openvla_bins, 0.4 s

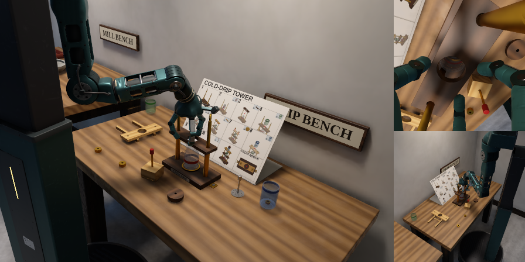R -32 22 1132, -4 89 46, -70 30 -65, 70, tips 0 -54 152, 33 19 151, -33 19 151. Base. Camera 687, 6 -89 -45

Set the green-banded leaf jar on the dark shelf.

121 67 109 128 114 121 166 128 124 128 139 134 129 117 134 129 128 128 128
